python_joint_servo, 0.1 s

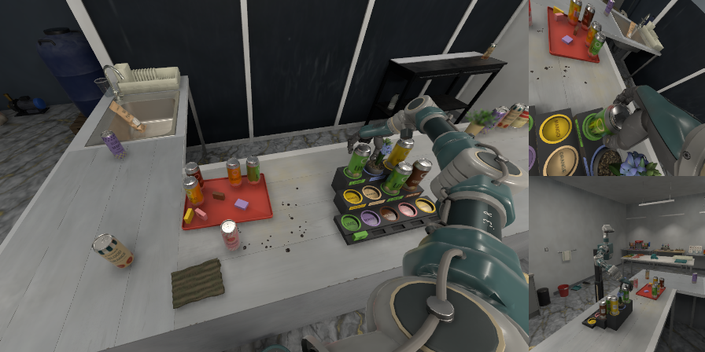R joints 59 74 -56 35 119 -74 -77, 478 -649 221, 1 1 -100, 87 50 1, 63, tips 15 8 125, 24 85 126, 6 86 126, -10 41 61, -22 40 55. Torso joints 896. Base. Head -28 46. Camera 124 -46 718, 61 -32 -72, -47 -88 0
arm.servo_j([1.025, 1.286, -0.979, 0.617, 2.074, -1.292, -1.347])
arm.gripper.move(0.063)
arm.move_thumb(0.015, 0.008, 0.125)
arm.move_index(0.024, 0.085, 0.126)
arm.move_middle(0.006, 0.086, 0.126)
arm.move_ring(-0.010, 0.041, 0.061)
arm.move_little(-0.022, 0.040, 0.055)
torso.move(0.896)
base.move(0.000, 0.000, 0.000)
head.move(-0.488, 0.803)

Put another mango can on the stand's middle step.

arm.servo_j([1.051, 1.301, -0.981, 0.646, 2.047, -1.304, -1.316])
arm.gripper.move(0.066)
arm.move_thumb(0.015, 0.007, 0.125)
arm.move_index(0.023, 0.087, 0.126)
arm.move_middle(0.006, 0.088, 0.126)
arm.move_ring(-0.010, 0.039, 0.065)
arm.move_little(-0.021, 0.039, 0.059)
head.move(-0.491, 0.803)
